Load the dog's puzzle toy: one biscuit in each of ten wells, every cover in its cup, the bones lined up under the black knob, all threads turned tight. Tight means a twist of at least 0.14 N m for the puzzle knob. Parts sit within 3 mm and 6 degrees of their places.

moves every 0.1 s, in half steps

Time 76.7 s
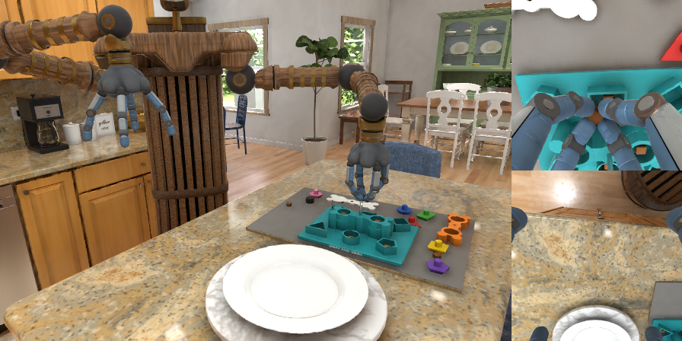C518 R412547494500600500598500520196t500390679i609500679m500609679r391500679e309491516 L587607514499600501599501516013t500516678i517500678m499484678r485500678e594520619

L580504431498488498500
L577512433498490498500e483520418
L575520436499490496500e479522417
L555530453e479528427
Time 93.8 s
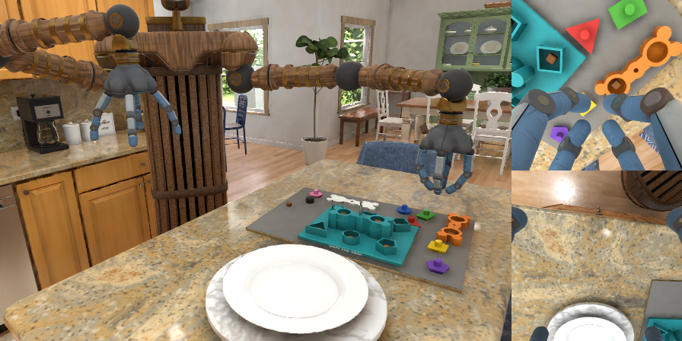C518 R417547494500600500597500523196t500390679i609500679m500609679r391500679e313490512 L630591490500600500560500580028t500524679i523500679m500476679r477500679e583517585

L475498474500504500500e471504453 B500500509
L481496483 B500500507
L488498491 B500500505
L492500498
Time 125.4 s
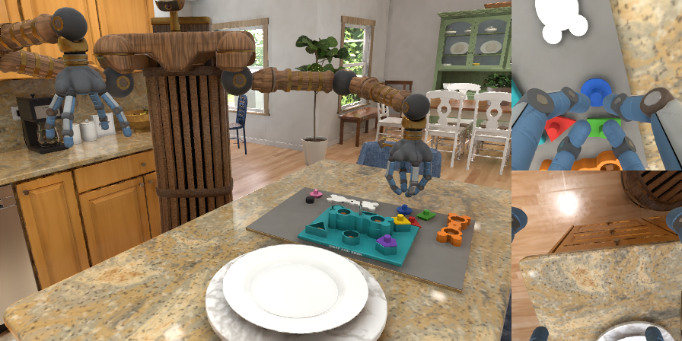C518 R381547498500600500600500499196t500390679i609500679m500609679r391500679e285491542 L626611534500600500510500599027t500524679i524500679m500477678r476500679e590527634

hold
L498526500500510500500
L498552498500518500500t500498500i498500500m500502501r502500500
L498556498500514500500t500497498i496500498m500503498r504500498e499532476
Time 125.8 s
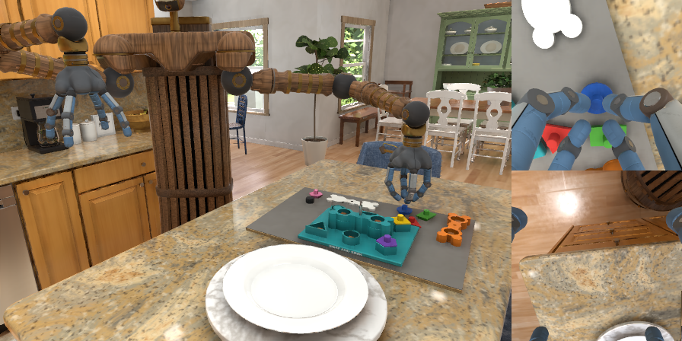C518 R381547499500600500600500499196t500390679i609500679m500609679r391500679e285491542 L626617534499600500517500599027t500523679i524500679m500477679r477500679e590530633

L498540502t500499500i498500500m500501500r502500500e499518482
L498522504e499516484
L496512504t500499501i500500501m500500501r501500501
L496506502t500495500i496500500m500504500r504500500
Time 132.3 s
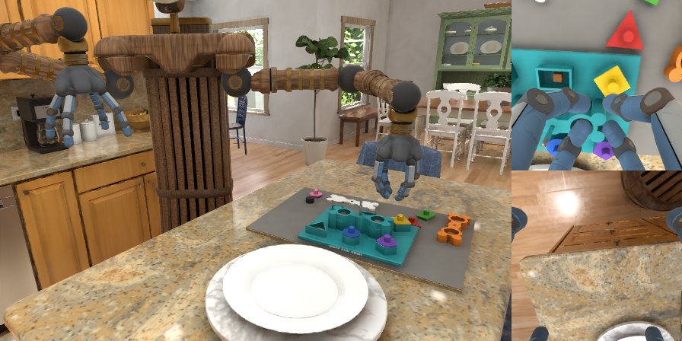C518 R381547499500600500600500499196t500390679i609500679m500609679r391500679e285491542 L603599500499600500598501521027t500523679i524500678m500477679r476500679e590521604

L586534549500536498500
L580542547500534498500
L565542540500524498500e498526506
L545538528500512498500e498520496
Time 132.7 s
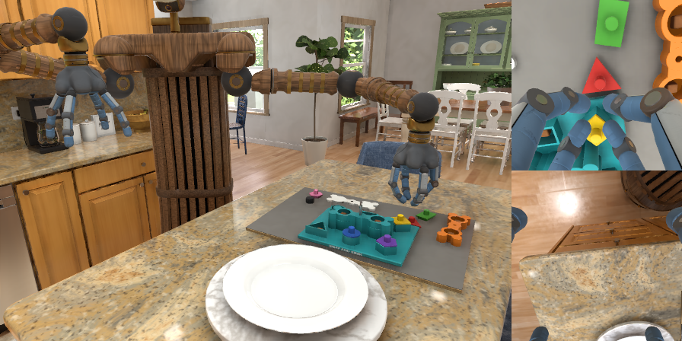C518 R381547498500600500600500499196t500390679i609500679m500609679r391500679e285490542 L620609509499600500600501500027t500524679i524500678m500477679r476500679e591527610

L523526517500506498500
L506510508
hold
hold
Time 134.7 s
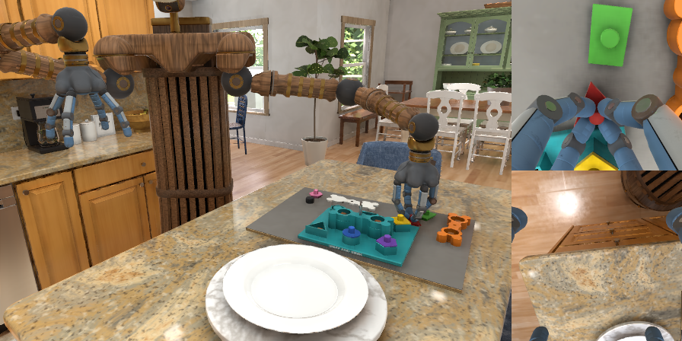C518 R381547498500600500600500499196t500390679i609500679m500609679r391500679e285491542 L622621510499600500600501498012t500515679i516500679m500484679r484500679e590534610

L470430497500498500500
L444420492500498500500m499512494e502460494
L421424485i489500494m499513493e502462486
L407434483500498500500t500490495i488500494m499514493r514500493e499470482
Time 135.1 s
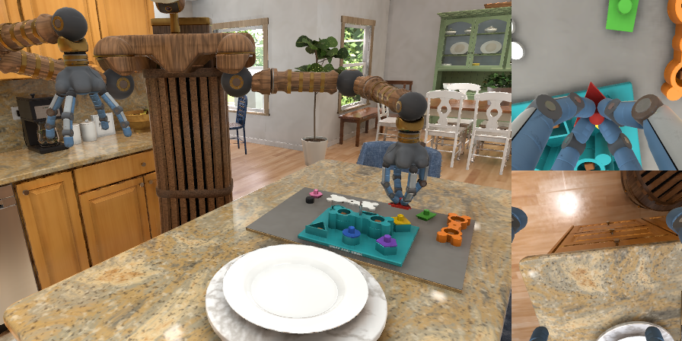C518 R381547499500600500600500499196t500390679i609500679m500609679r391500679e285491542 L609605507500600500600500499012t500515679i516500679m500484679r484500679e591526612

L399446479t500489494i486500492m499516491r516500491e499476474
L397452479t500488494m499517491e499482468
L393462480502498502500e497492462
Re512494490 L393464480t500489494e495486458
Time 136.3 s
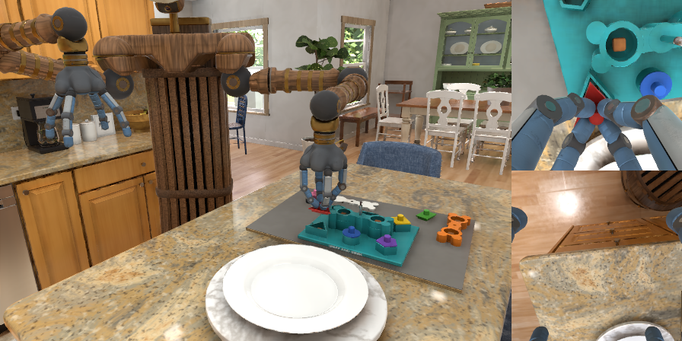C518 R381547498500600500600500499196t500390679i609500679m500609679r391500679e285491542 L547603494500600500600500503012t500515679i516500678m500484679r484500679e587522590

L484558501
L494538502
L498518504
hold
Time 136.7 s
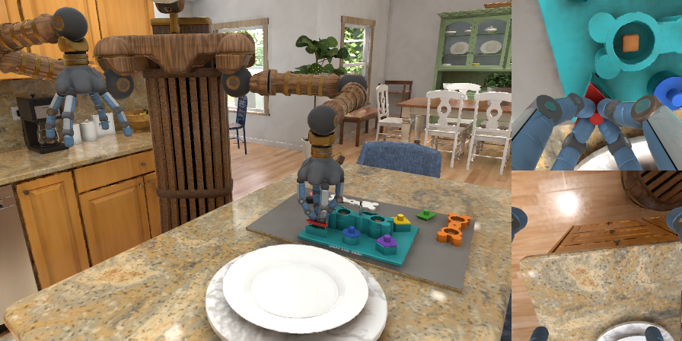C518 R381547499500600500600500499196t500390679i609500679m500609679r391500679e285491542 L545613493500600500600500503012t500515679i516500678m500484679r484500679e587528589

hold
hold
L498502500
L500506500500502500500
L500510502
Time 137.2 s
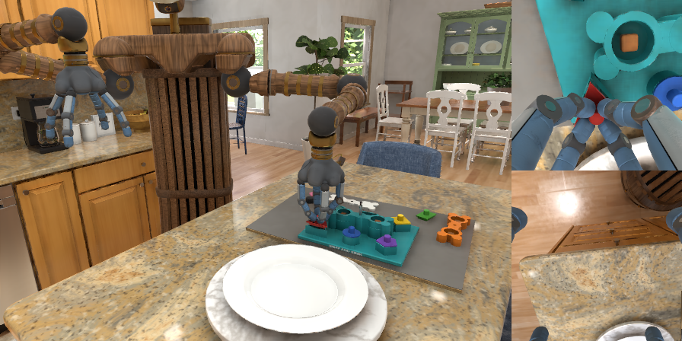C518 R381547498500600500600500499196t500390679i609500679m500609679r391500679e285491542 L545614493499600500600501502012t500515679i516500678m500484679r484500679e587529589

L498510502
L498510502
L498508502
hold
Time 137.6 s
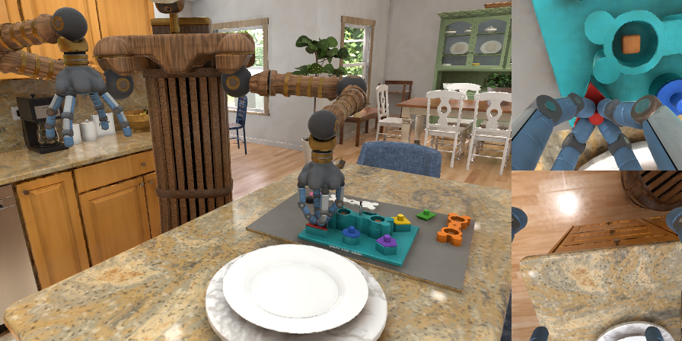C518 R381547498500600500600500499196t500390679i609500679m500609679r391500679e285491542 L545616493499600500600501502012t500515679i516500679m500484679r484500679e587530589

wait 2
Lt500494497i493500496m499509495r508500496
Lt500499500i499500500m500501500r501500500
Lt500501500i501500500m500499500r499500500
Lt500502500i501500500m500499500r498500500
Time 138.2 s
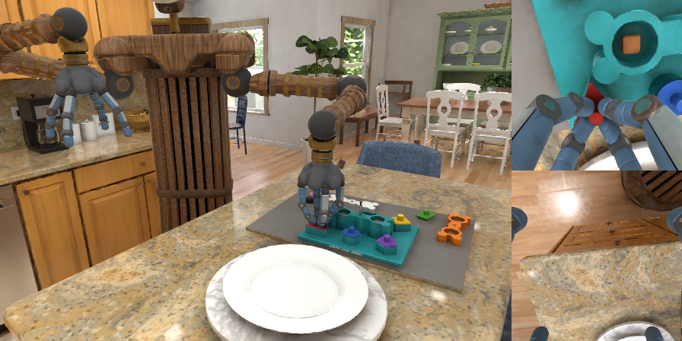C518 R381547498500600500600500499196t500390679i609500679m500609679r391500679e285491542 L545616493499600500600501502014t500516680i517500679m500482680r483500680e587530589

Lt500502499i502500499m500498499r498500499
Lt500503499i503500499m500498499r498500499
Lm500497500r497500500
Lt500502500i501500500m500498500r498500500
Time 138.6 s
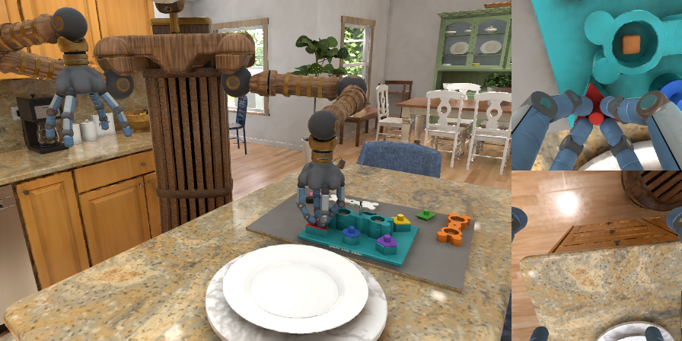C518 R381547498500600500600500499196t500390679i609500679m500609679r391500679e285491542 L545616493499600500600501502020t500519679i520500678m500479679r480500679e587530589

L496486502t500505500i504500501m500496500r496500500
L498466502
L510444506500498500500t500503500
L530426513500492500500e504462512
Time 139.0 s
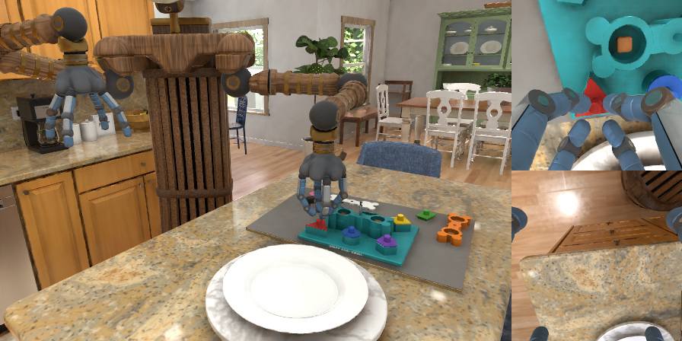C518 R381547498500600500600500499196t500390679i609500679m500609679r391500679e285491542 L547607494500600500600500504028t500524679i523500679m500476679r477500679e587527590

L557428522500484500500e509460530
L577446529500478500500e507472536
L591466531500474500500e509490544
Re512498490 L597478531500472500500e507494540
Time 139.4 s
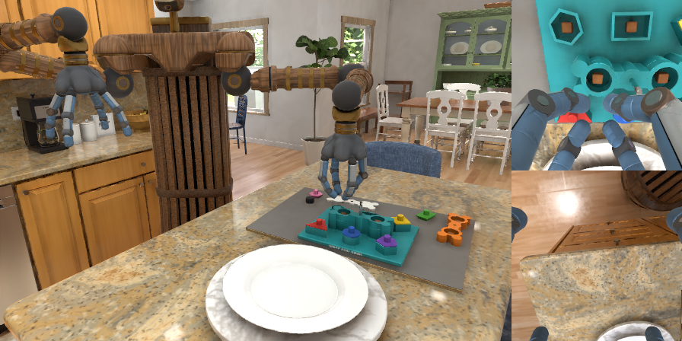C518 R381547499500600500600500499196t500390679i609500679m500609679r391500679e285490542 L565597499499600500598501521028t500524679i523500679m500476679r476500679e590520600

L599490533500472500500e505498536
L597494533500472498500e505504532
Re512504488 L597496533500472498500e503506526
L597504535500472498500e503508522
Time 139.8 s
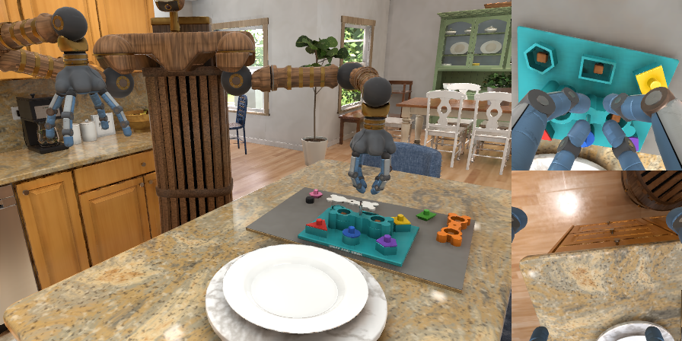C518 R381547499500600500600500499196t500390679i609500679m500609679r391500679e285490542 L587596506499600500591501541028t500524679i523500679m500476679r476500679e591519611

L597510535500472500500e503514516
L597508533500472498500e500506508
L597516535500472498500e502516504
L597512533500474498500e500516500
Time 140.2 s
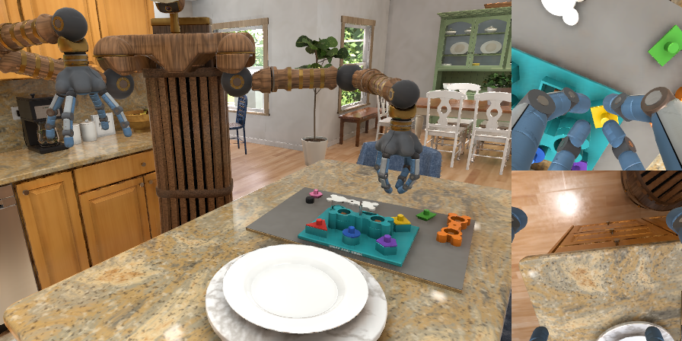C518 R381547499500600500600500499196t500390679i609500679m500609679r391500679e285491542 L609599513499600500580501560028t500524679i523500679m500476679r476500679e591521617

L595518533500474498500e500514494
L595522533500472498500
L593526531500472498500
L587532531500476498500
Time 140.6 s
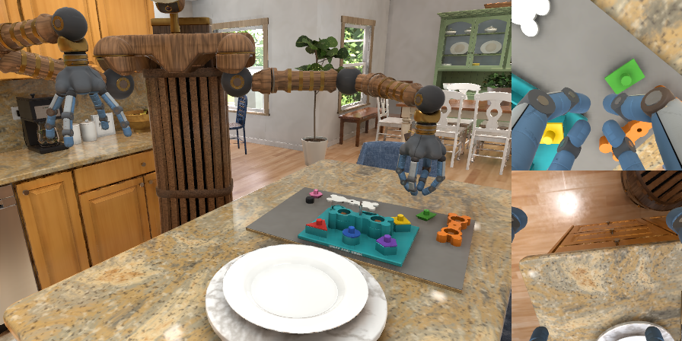C518 R381547499500600500600500499196t500390679i609500679m500609679r391500679e285491542 L630605519499600500567501575028t500524679i523500679m500476679r476500679e591524618

L571534526500482498500e497522476
L547534518
L524524509
L506510504
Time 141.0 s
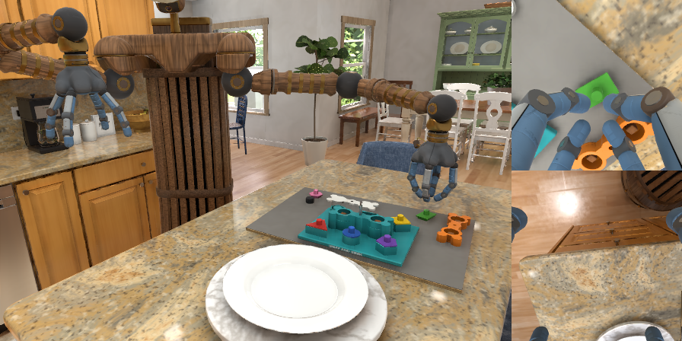C518 R381547498500600500600500499196t500390679i609500679m500609679r391500679e285491542 L640611522499600500562501578028t500524679i523500679m500476679r476500679e591528616

hold
hold
hold
L496528504
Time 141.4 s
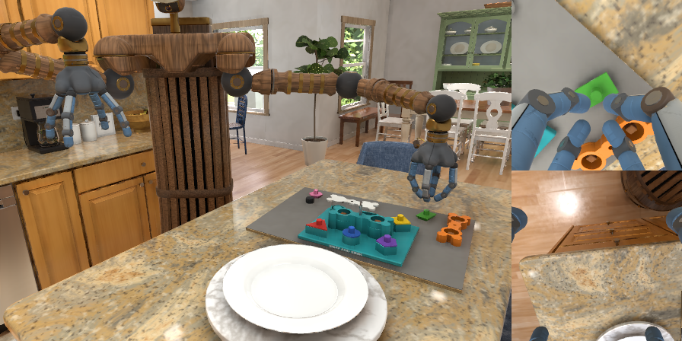C518 R381547499500600500600500499196t500390679i609500679m500609679r391500679e285491542 L640611522500600500562500578028t500524679i523500679m500476679r476500679e591528616

L496554504t500498500i498500500m500502500r502500500
L496558502t500497499i495500498m500506498r505500498
L496540500t500498500i499500500m500502500r502500500e495524478
L494524502e497514478
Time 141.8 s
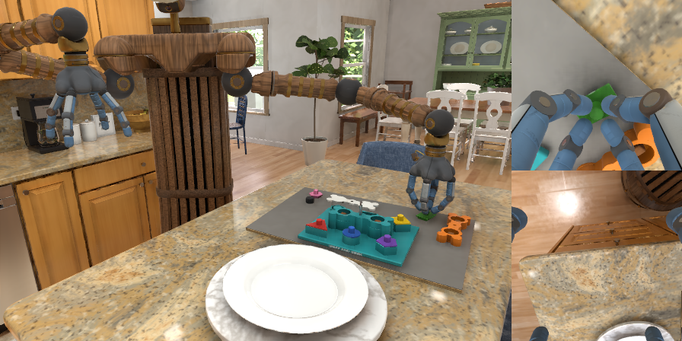C518 R381547498500600500600500499196t500390679i609500679m500609679r391500679e285491542 L639623523499600500562500578022t500521678i521500678m500479679r479500678e591534615

L496510502t500499501i498500501m500502501r501500501
L498506502t500496500i495500500m500505500r504500500
Lt500495500m500506500r505500500
Lt500495500i494500500m500506500r505500500
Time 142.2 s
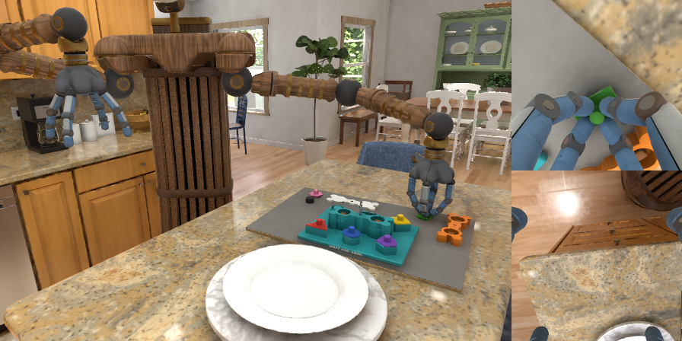C518 R381547498500600500600500499196t500390679i609500679m500609679r391500679e285491542 L639624522499600500562500578015t500518679i518500679m500483680r482500679e590535615

Lt500499500i499500500m500506500r505500500
Lt500498499i498500499m500503499r502500499
Lt500494497i492500495m500508495r507500496
L496496504t500491495i487500493m499512492r511500493
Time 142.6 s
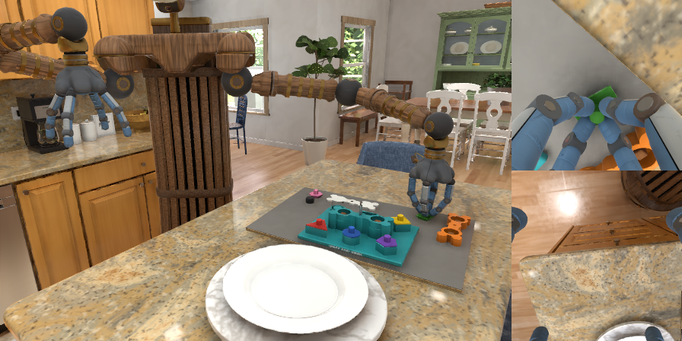C518 R381547498500600500600500499196t500390679i609500679m500609679r391500679e285491542 L639624522499600500562500578013t500518679i517500679m501484680r483500679e590535615

L494478502i488500494
L486458500500504500500m500511494
L468452495500518500500
L452458492500532500500i490501494e500480498
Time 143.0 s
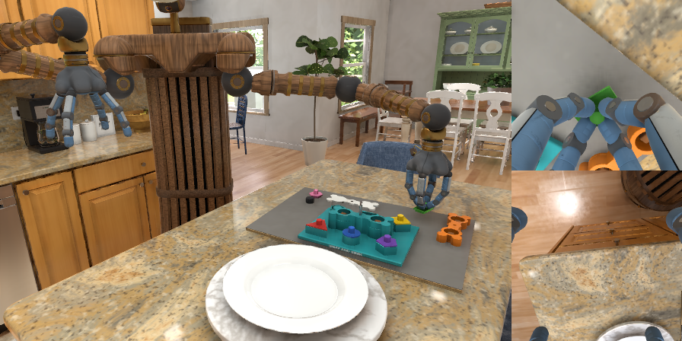C518 R381547499500600500600500499196t500390679i609500679m500609679r391500679e285491542 L635617522500600500569500572012t500517679i516499679m500485679r484500679e591532617

L446466490500538500500e502480492
L446472492500538500500t500492496i488501494m500513493r511500494
L444476492500538500500t500491495i487501493m500514492r513500493
L446478490500538502500t500489494i485501492m500516491r514500492
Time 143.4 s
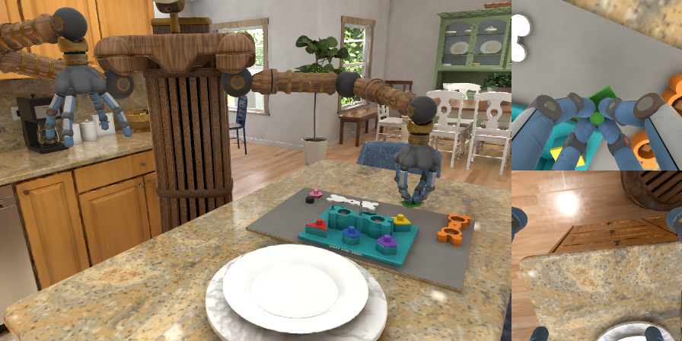C518 R381547498500600500600500499196t500390679i609500679m500609679r391500679e285491542 L623611519501600500587500549012t500517679i516500679m500485679r484500678e591527620

L446482490500538502500
L444484492500538502500e500494488
L444486492500538500500
L446486492500536500500
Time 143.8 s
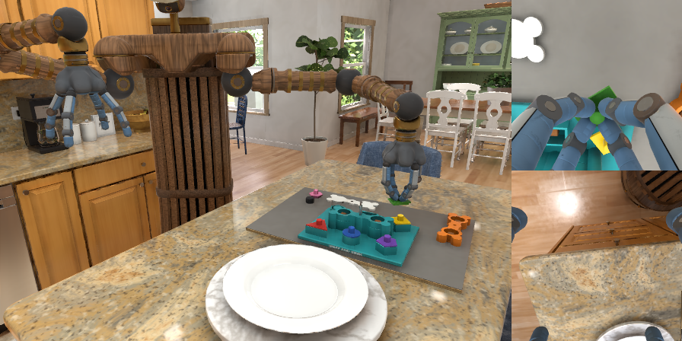C518 R381547498500600500600500499196t500390679i609500679m500609679r391500679e285491542 L611608517500600500598500522012t500517679i516500679m500485679r484500678e591525620

L446488490500536502500
L446490490500538502500
L444492492500538500500e499500480
L444492492500538500500e501496478
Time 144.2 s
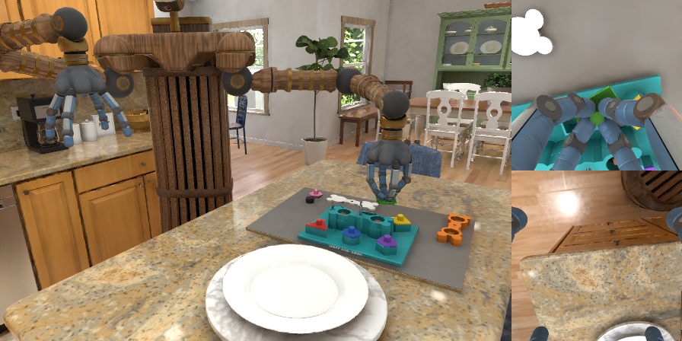C518 R381547498500600500600500499196t500390679i609500679m500609679r391500679e285490542 L601606514500600500600500497012t500517679i516500679m500485679r484500678e591525619

L444496490500538502500e499500474
L444502490500536502500e499510476
L448508490500530500500e499508474
L452522496500524500500e499518476
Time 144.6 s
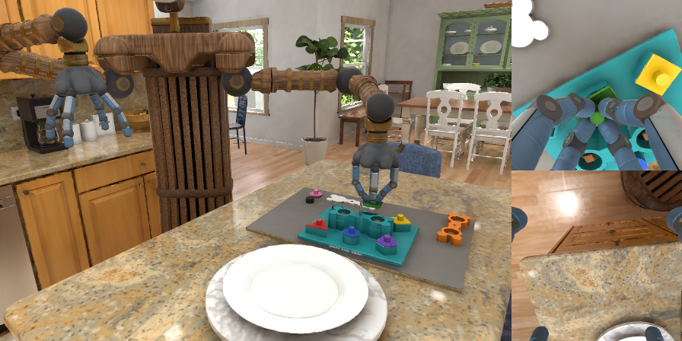C518 R381547499500600500600500499196t500390679i609500679m500609679r391500679e285491542 L588608512500600500595500469012t500517679i516500679m500485679r484500678e591524617

L472524497t500493496i490502495m501511494r509500495
L490526500500504500500
L496518502
Lt500492496i490501494
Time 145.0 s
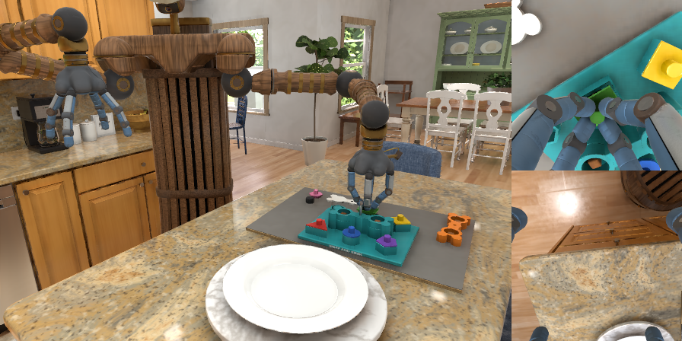C518 R381547498500600500600500499196t500390679i609500679m500609679r391500679e285491542 L586613511500600500594500465012t500517679i516500679m500485679r484500678e591527616

hold
hold
hold
L500502502
L500506500500502500500
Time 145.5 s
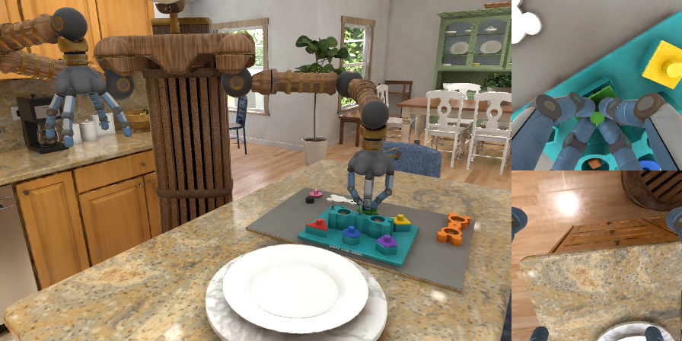C518 R381547498500600500600500499196t500390679i609500679m500609679r391500679e285491542 L586613511500600500594500465012t500517679i516500679m501485679r484500678e591527616

L498510500
L498510502
L498510504
L498508502
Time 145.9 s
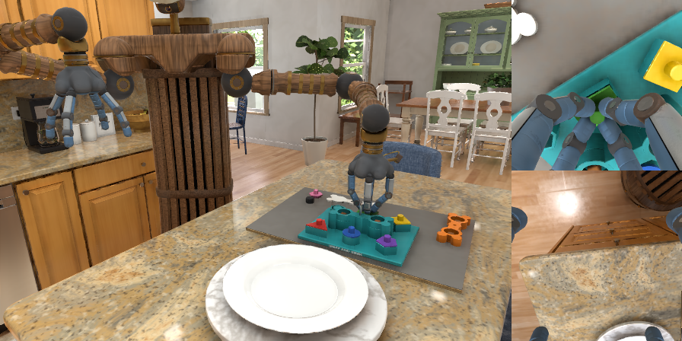C518 R381547498500600500600500499196t500390679i609500679m500609679r391500679e285491542 L586616511500600501593500464012t500517679i516500679m501485679r484500678e591529615

hold
hold
L498498504
hold
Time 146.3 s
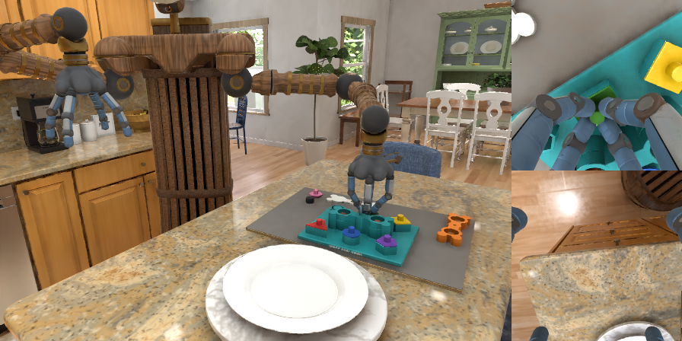C518 R381547498500600500600500499196t500390679i609500679m500609679r391500679e285491542 L586616511500600500593500464012t500517679i516500679m501485679r484500678e591529615

Lt500494497i492501496m501508496r507500496
Lt500498499i497500499m500503499r502500499
Lt500501500i501500500m500499500r499500500
Lt500501500i501500500m500499500r499500500
Lt500502500i502500500m500498500r498500500
Lt500502500i502500500m500498500r498500500
Lt500503500i503500500m500497500r497500500
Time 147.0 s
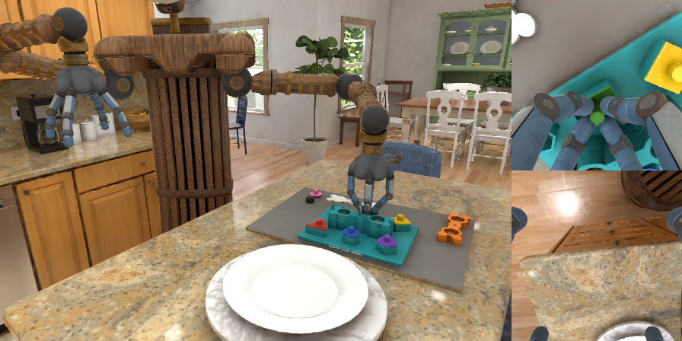C518 R381547498500600500600500499196t500390679i609500679m500609679r391500679e285491542 L586616511500600500593500464017t500520679i519500679m501483679r482500679e591529615

Lt500502500m500497500r498500500
Li501500500
Lm500499500
L498496502t500502500i502500500m500497500r498500500
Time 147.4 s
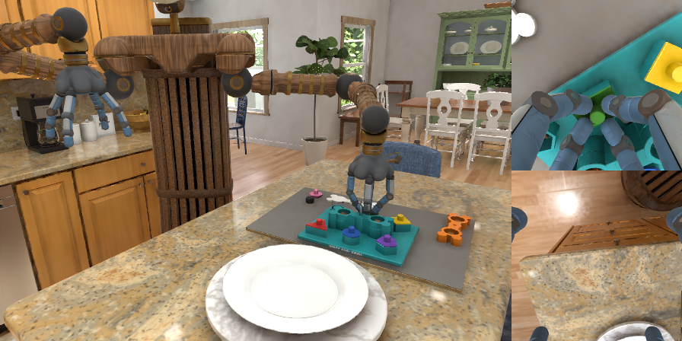C518 R381547498500600500600500499196t500390679i609500679m500609679r391500679e285491542 L586616511500600500593500464021t500521679i521500679m501480679r480500679e591529615

L498484502t500503500i503500500m500496500r497500500
L498468502t500502500
L498446502r498500500e500476488
L498436502e502466490
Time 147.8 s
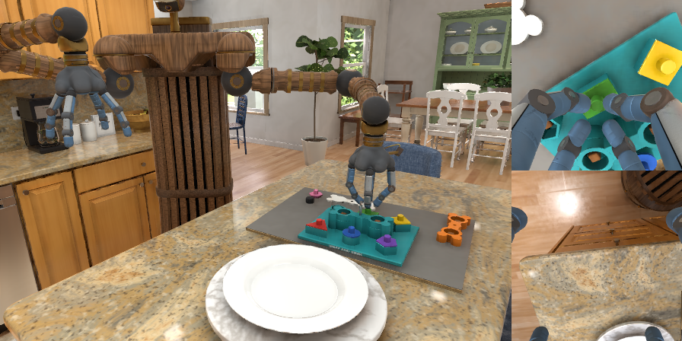C518 R381547498500600500600500499196t500390679i609500679m500609679r391500679e285490542 L586607511500600500593500464027t500524679i523500679m501477679r477500679e591526616

L496456502
L496484502
hold
hold
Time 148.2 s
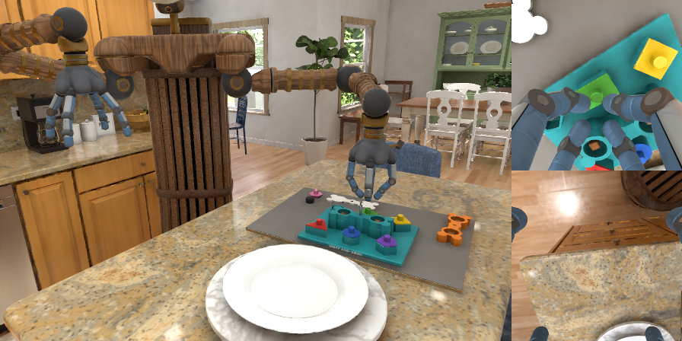C518 R381547498500600500600500499196t500390679i609500679m500609679r391500679e285491542 L586604511500600500593500464028t500524679i523500679m501477679r477500679e591522616

hold
hold
L496500500
L492500494498502500500 B500500503
L486498486498504500500 B500500507
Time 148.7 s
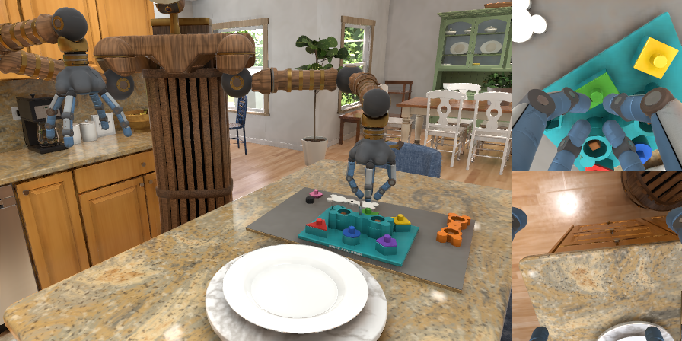C518 R381547498500600500600500499196t500390679i609500679m500609679r391500679e285491542 L586604511500600500593500464028t500524679i523500679m501477679r477500679e591523616

L479498479500504500500 B500500510
L473498473500504500500 B500500512
L467498467500506500500 B500500515
L464498460500508500500e496502444 B500500518
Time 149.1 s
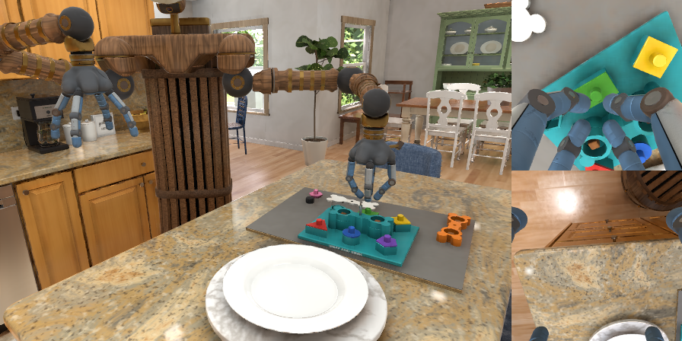C518 R387547497500600500600500503196t500390679i609500679m500609679r391500679e289491537 L586604510500600500593500464028t500524679i523500679m501477679r477500679e592523615

L460498456500508500500 B500500520
L459498455500508500500 B500500521
L458498452498508500500 B499500521
L457498452498510500500 B499500522
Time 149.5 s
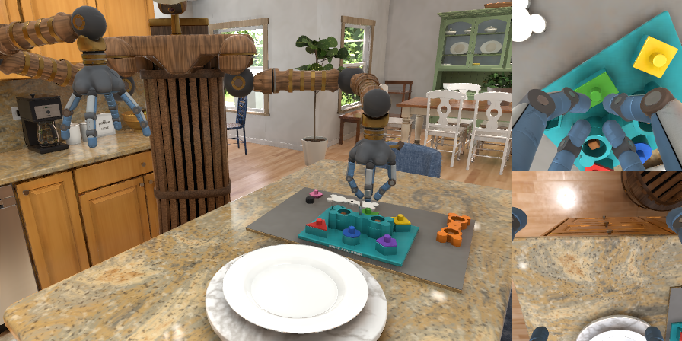C518 R396547495500600500600500509196t500390679i609500679m500609679r391500679e296491529 L586604510500600500593500464028t500524679i523500679m501477679r477500679e593523615

L455496453500510500500e491502431 B500499522
L456498454500508500500 B500499521
L459498453498508500500 B500500520
L463498459498508500500 B500500518
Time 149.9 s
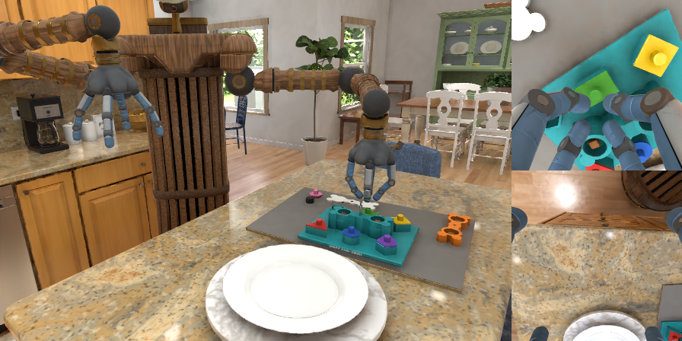C518 R405547494500600500599500515196t500390679i609500679m500609679r391500679e303491521 L585604510500600500593501463028t500524679i523500679m501477679r477500679e593523615

L468496465500506500500 B500500516
L472498472500506500500 B500500514
L479498478 B500500511
L484500485498502500500 B500500508
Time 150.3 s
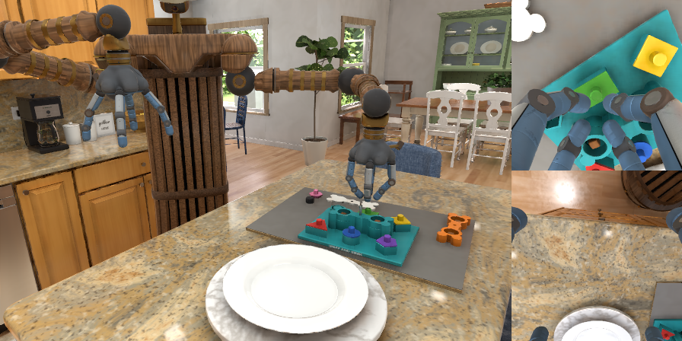C518 R411547494500600500598500520196t500390679i609500679m500609679r391500679e309491516 L586604510499600500593501464028t500524679i523500679m501477679r477500679e593524615

L489498492
hold
hold
hold
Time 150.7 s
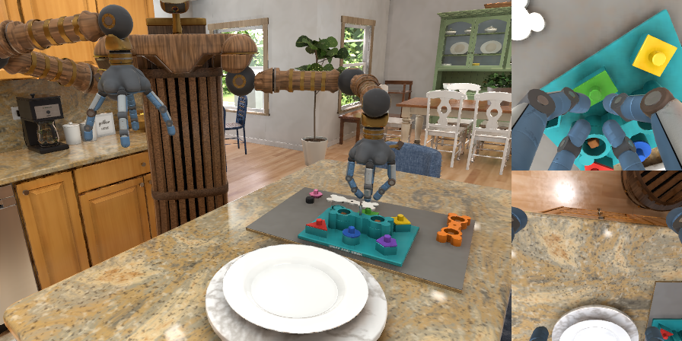C518 R412547494500600500598500520196t500390679i609500679m500609679r391500679e310491516 L586604510500600500593500464028t500524679i523500679m501477679r477500679e593525615

L490498521500498500500e499500504
L480498541500496500500e503496525
L470500566500494500500
L460502582500490500500
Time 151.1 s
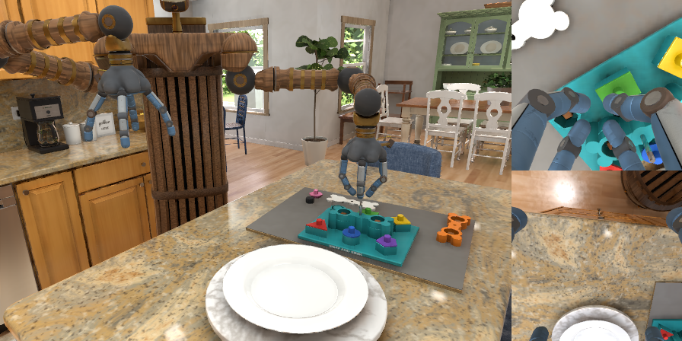C518 R412547494500600500598500520196t500390679i609500679m500609679r391500679e310490515 L582605518500600500594500466028t500524679i523500679m501477679r477500679e594524623

L457496588500488500500
L457500592500490500500e500504565
L457502592502490500500e498502565
L457504592502488500500e496504566
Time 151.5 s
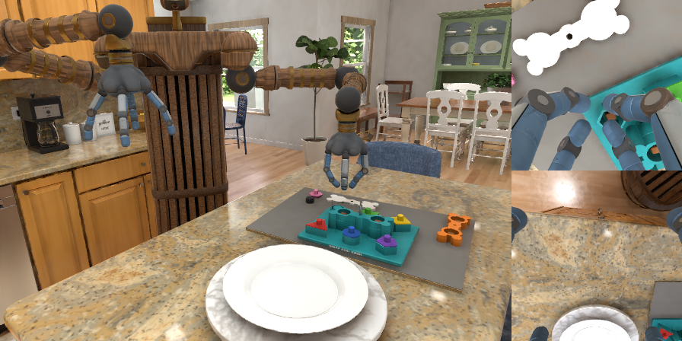C518 R412547494500600500598500520196t500390679i609500679m500609679r391500679e309489515 L572605540501600499597499475028t500524679i523500679m501477679r477500679e594523640

L457506592502488502500e493506570
L457504592502490502500e490506567
L457504592502490500500e488506567
L457508592502490500500e485504568
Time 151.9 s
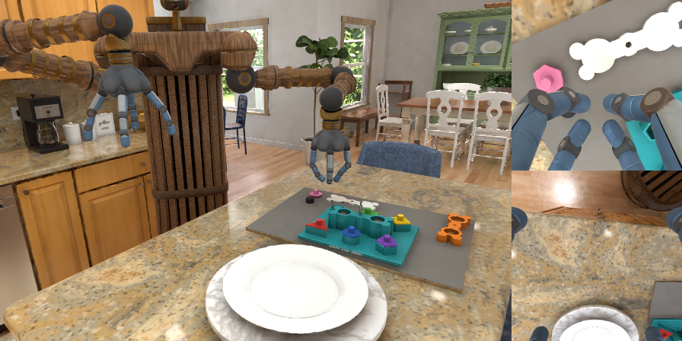C518 R412547494500600500598500520196t500390679i609500679m500609679r391500679e310490515 L563606559501600499599499484028t500524679i523500679m501477679r477500679e592524658

L460512586502490502500
L463514579502490502500
L470518562502494500500
L478520541
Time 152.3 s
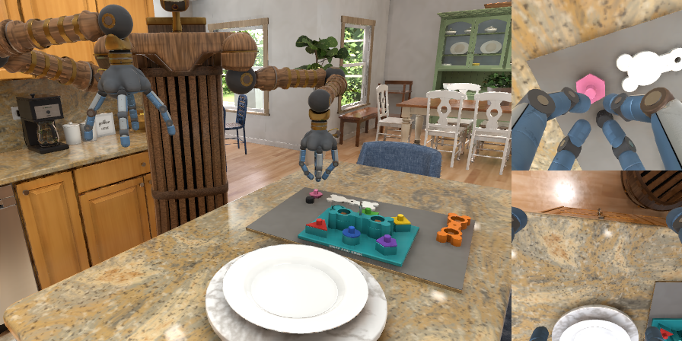C518 R412547494500600500598500520196t500390679i609500679m500609679r391500679e310490515 L556610574500600500599500489028t500524679i524500679m501477679r477500679e587526673

L488514518
hold
hold
hold
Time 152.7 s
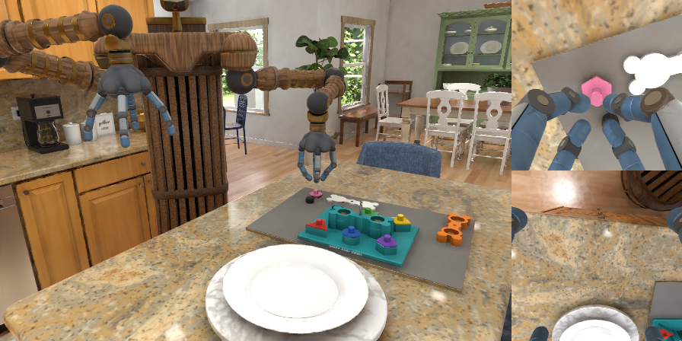C518 R412547493500600500598500520196t500390679i609500679m500609679r391500679e310490515 L556611576500600500599500489028t500524679i524500679m501477679r477500679e586527675

L499526504500498500500
L500554502t500498500i498500500m499502500r502500500
L498556502t500496498i495500497m499505497r504500498
L496540501t500498500i498500500m500501500r501500500
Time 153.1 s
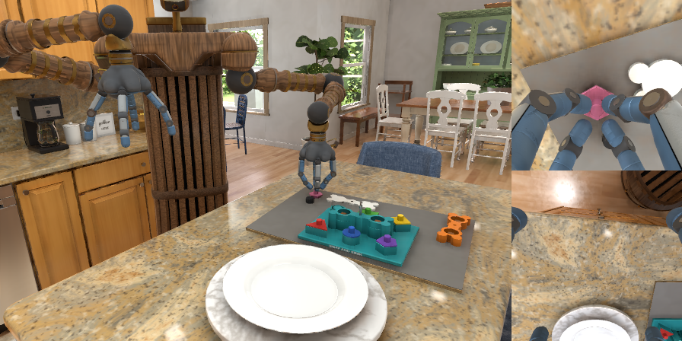C518 R413547493500600500598500520196t500390679i609500679m500609679r391500679e310490515 L556621576500600500599500490022t500521678i521500678m500479678r479500678e586532674

L498524502e505504487
L498514502t500499501i500500501m500501501r501500501e509482485
Lt500495500i495500500m500505500r504500500e509476483
L498502502t500494500e509476483
